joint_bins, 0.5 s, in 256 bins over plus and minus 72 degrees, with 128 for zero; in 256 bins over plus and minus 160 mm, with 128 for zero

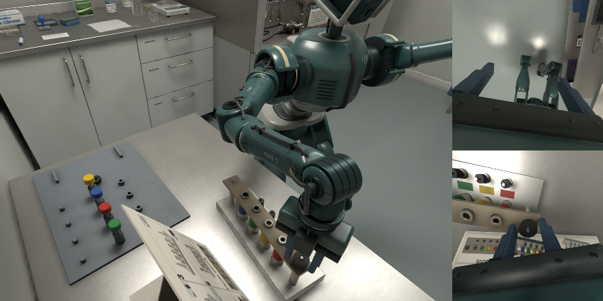R joints 93 45 -74 54 81 -106 -116, 570 -415 124, 0 0 -100, 83 55 0, 38. L joints 120 41 -78 100 -60 115 -112, 377 177 289, 0 0 -100, 0 -100 0, 110. Torso joints 259. Base. Camera 775 -654 606, -72 28 -63, 35 94 3

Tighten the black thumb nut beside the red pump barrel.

129 129 125 129 130 130 56 88 128 128 128 129 128 128 128 255 130 128 128 128
